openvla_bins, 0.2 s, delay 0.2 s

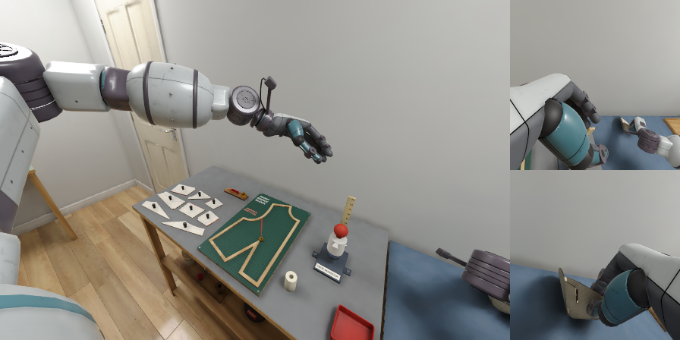R 720 359 509, 41 83 38, 89 -45 4, 0, tips 22 50 153, 30 65 155, 6 67 154. L 181 -42 497, 59 76 -27, -65 24 -72, 40, tips 21 -28 153, 29 -88 155, 6 -88 155. Base. Camera 650, 0 -88 -48

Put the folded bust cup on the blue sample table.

128 130 129 128 128 128 0 128 128 128 128 128 128 128 128 128 128 128 128 128 128 128 86 128 128 128 128 128 128 128 128 128 128 128 128
